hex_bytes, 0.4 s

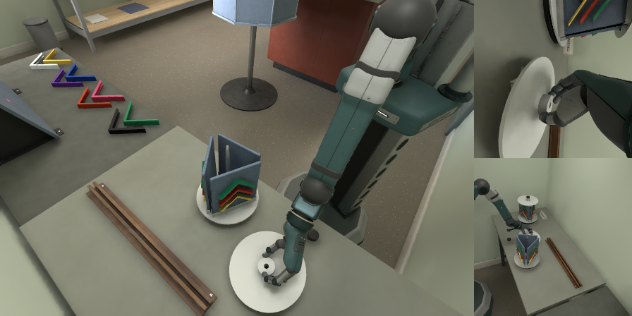R 97 654 210, -60 80 -4, 7 0 -100, 35, tips 16 20 124, 21 72 126, 4 68 125. Base. Camera 706, 2 75 66, 100 -3 0

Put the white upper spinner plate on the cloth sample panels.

73B8036E0800800800CBA80C8327F38017CF7EA800800800800800800
